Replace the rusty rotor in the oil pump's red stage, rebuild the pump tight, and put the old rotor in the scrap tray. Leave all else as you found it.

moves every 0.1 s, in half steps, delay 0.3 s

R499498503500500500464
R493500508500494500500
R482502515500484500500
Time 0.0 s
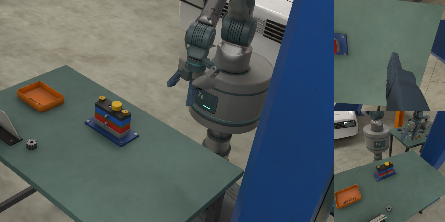C534 R545728603500600500563500422090e580612675

R462508528500466500500
R442516542500448500500
R425522552498434501500
R418524557498428501500
R418524557500426500500
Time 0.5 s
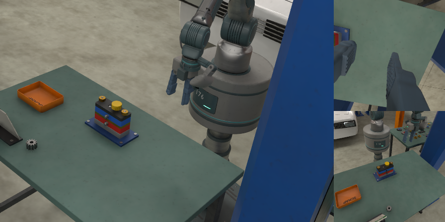C534 R540730606500600501576500435054e578612676

R418524555501426502500
R418526555501426502500
R418524557501426502500
R418524557501426502500
R416524556501424502500
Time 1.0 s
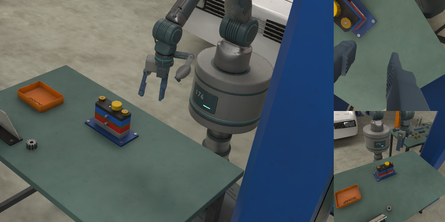C534 R516738622500600500600500502054e566615679

R419524555501426502500
R423524553501430502500
R439518544501444502500
R459512530501460502500
R479504516501478502500
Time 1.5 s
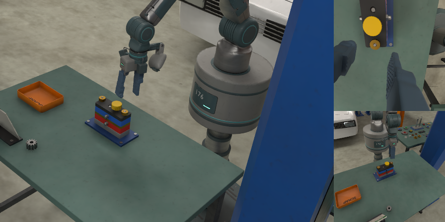C534 R496744635501600500581500559054e555619681

hold
hold
R502498499500500500500
hold
R500500500
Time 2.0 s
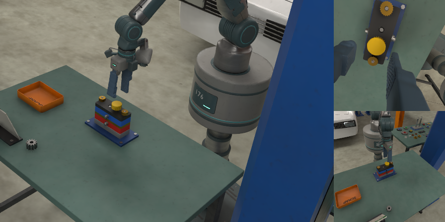C534 R488747640500600500563500577054e549622682

R500508500
R497522499
R495542498
R494554496
R497552497
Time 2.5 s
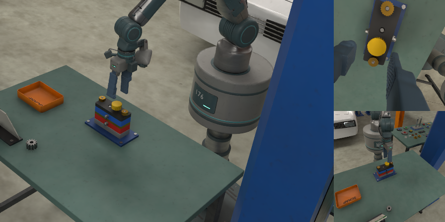C534 R488748640501600500563500577054e548622682

R499540498
R502524499
R502512499
R500502500
hold
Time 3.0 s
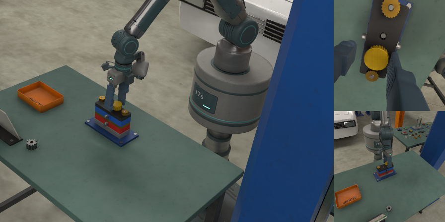C534 R486761639501600500563499577054e542629677

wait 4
R504496500
hold
R503496501
hold
hold
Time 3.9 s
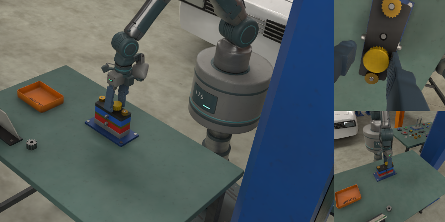C534 R486762639500600500563500577054e541629677

R503498501498500501460
R503498501498500501460
R501496502500500500460
R501496502500500500460
R503496503500500500462
hold
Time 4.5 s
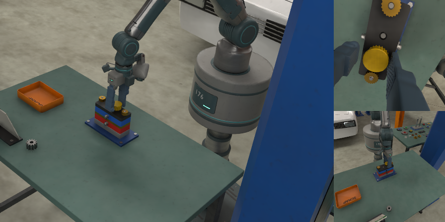C534 R486762639500600499563500577041e542629677

hold
R503490503
R503484503
R502474504
R502466504
R503462501
R503480501
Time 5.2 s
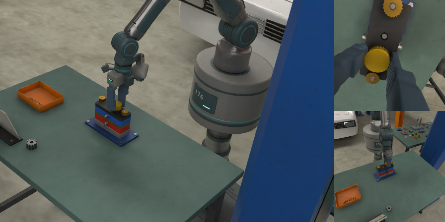C534 R486762639500600500563500577037e542629677

R499490498
hold
hold
hold
R505486506
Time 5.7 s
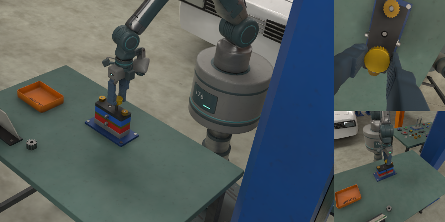C534 R486756639500600500563500577037e544627679

R513476514
R531482534
R547496555
R558516568
R560534569
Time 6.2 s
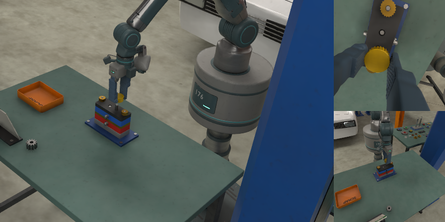C534 R488753641500600499563500577037e545625680

R553556559
R544570548
R531576534
R520576524
R513578514501500502500
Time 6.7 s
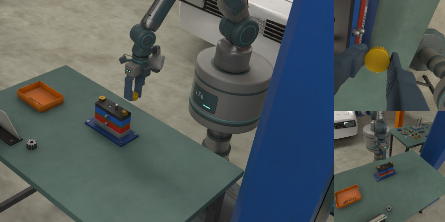C534 R502765658500600499563500577037e548621686

R508578507
R506566504
R503550503
R503528501
R502514499
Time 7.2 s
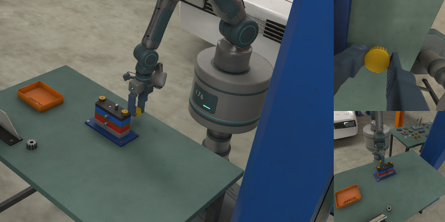C534 R505784661500600500563500577037e538630681

R502506499
R501506502
hold
hold
hold
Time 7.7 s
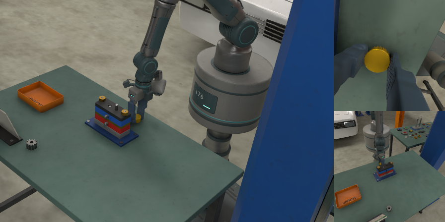C534 R506791661500600500563500577037e533636678

R502498499500500500517
hold
hold
hold
R503490503
R504478505
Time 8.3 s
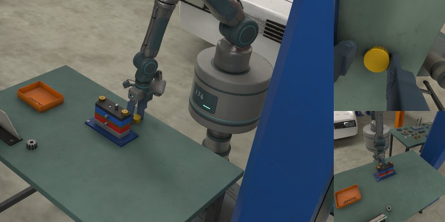C534 R505791661500600500563500577054e533636677

R504452505500502500500
R503422501500504500500
R499404494500526500484
R493406485500564500500
R487422477500594500500
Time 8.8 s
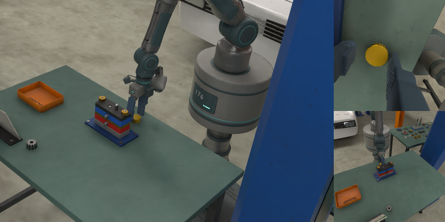C534 R506784662500600500564500577054e536633679

R486440474499608498500
R485456472499612498500
R485464472500614500500
R487470471500614500500
R488474473500614500500
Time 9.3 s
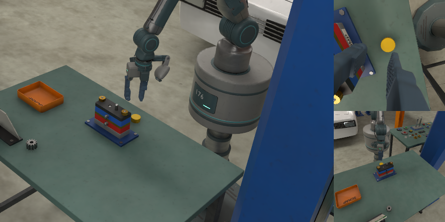C534 R502763656500600500600500506038e549620685

R486476474500614500500
R486480474500614500500
R488482473500614500500
R488484473498614501500
R486484474498614501500
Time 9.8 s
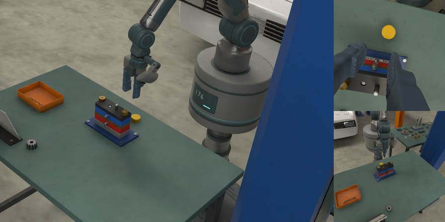C534 R499757649500600501564501423038e551620684

R486484474500614500500
R486484474500614500500
R488484473500614500500
R488486473500616500500
R486488474500616500500
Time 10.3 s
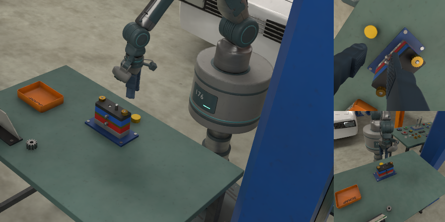C534 R495753642501600501465501406038e550621681

R486488474501614502500
R486490474501614502500
R488494475500608500500
R489500476500598500500
R491512484500572500500
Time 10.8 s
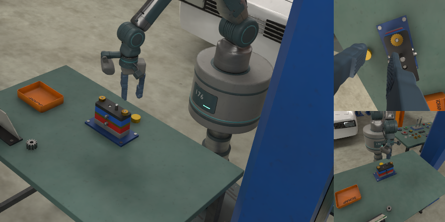C534 R491750635501600501401501484038e549624679

R496532491498540501500
R499548498498516501500
R503558501
R503550501
R503528501
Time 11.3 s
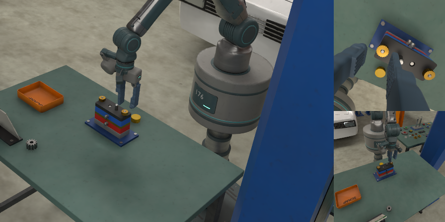C534 R488756630501600500412501548038e544629674

R503510501
R504504500
R504504500
hold
hold
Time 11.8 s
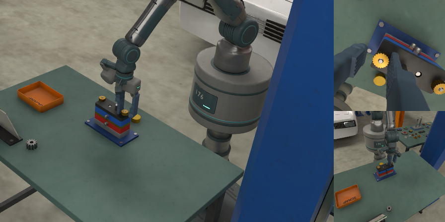C534 R488764630501600499412501548038e542632672

R503500501500500500462
hold
hold
hold
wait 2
R500498500500482500500
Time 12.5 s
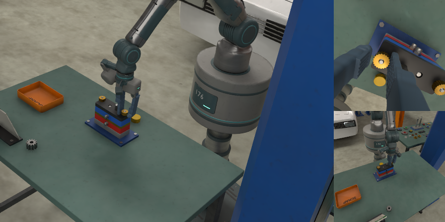C534 R488764630500600500412500548024e542632671

R500496496500452500500
R501496493500420500500
R500496491499398498500
R504496489499388498500
R506496489499386498500
